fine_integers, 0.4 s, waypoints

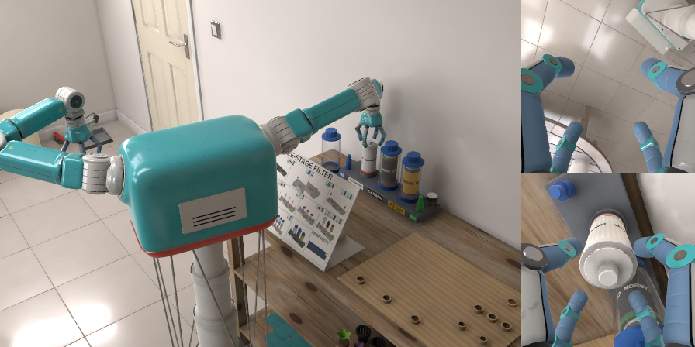R 285 -765 190, 0 -1 -100, -84 -55 0, 64, tips 0 -39 123, 38 0 123, 0 39 123, -39 0 123. L 355 294 346, 0 0 -100, -9 -100 0, 80, tips 0 46 123, 47 0 123, 0 -47 123, -46 0 123. Base. Camera -1408 338 1259, 80 -30 -52, -38 -92 -5
28496,-76535,19012,27556,-14940,130,6417,0,-3878,12342,3847,0,12311,0,3879,12329,-3884,0,12341,35488,29441,34639,31383,-1401,59,7967,0,4628,12286,4658,0,12296,0,-4679,12276,-4596,0,12267,0,0,0

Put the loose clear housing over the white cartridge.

34096,-73174,22568,25391,-18540,90,5997,0,-3661,12323,3638,0,12325,0,3672,12343,-3670,0,12320,35549,29432,34625,31448,-1552,62,7969,0,4568,12285,4704,0,12296,0,-4712,12277,-4563,0,12268,-3,-1,-2
